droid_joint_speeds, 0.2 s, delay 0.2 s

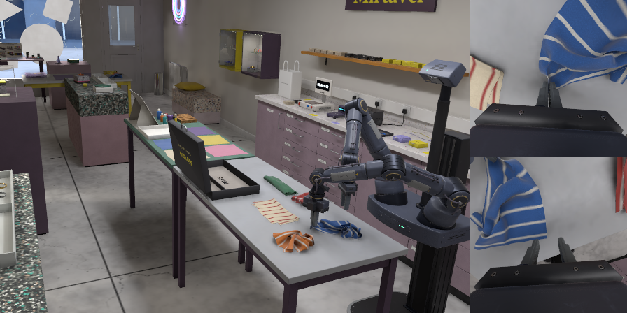R joints -3 29 20 117 -37 51 68, 381 -115 927, -1 0 -100, -34 -94 0, 38. L joints -20 74 23 51 -41 73 -113, 570 -90 880, 0 0 -100, -35 94 0, 2. Torso joints 517. Base. Camera 1730 1428 1774, -42 -86 -30, -90 43 4

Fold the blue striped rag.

[-0.08, 0.34, -0.17, -0.04, -0.21, -0.25, 0.16, 0.65, 0.00, 0.00, 0.00, 0.00, 0.00, 0.00, 0.00, 0.97, -0.001, 0.000, 0.000, 0.00]
